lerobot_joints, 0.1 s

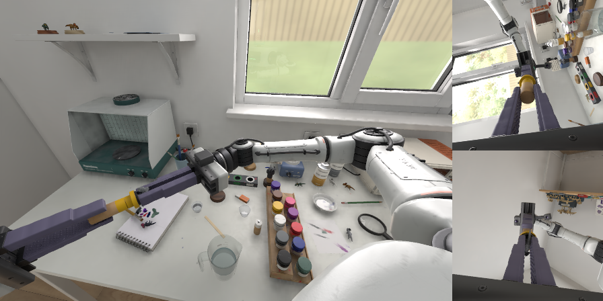R joints 73 61 -87 107 -2 45 77, 428 -47 312, 0 100 -1, -100 0 0, 10. L joints 87 58 -105 107 12 42 150, 430 28 313, 0 -100 0, 8 0 -100, 22. Torso joints 331. Base. Head -35 34. Camera 143 -50 579, 68 -47 -56, -57 -82 0
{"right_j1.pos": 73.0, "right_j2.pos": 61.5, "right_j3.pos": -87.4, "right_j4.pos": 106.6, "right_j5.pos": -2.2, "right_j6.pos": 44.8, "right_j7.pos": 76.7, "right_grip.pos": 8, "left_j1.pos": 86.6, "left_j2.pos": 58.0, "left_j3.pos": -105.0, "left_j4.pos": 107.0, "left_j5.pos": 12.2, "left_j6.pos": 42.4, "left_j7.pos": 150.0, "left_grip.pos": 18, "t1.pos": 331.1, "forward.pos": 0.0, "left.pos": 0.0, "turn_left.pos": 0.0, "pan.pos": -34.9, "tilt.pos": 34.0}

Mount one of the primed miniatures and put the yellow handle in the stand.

{"right_j1.pos": 72.9, "right_j2.pos": 61.8, "right_j3.pos": -87.3, "right_j4.pos": 106.5, "right_j5.pos": -2.0, "right_j6.pos": 45.3, "right_j7.pos": 76.6, "right_grip.pos": 0, "left_j1.pos": 86.8, "left_j2.pos": 58.0, "left_j3.pos": -105.2, "left_j4.pos": 106.8, "left_j5.pos": 11.9, "left_j6.pos": 42.7, "left_j7.pos": 150.2, "left_grip.pos": 0, "t1.pos": 331.1, "forward.pos": 6.9, "left.pos": 0.1, "turn_left.pos": 3.1, "pan.pos": -34.9, "tilt.pos": 34.0}
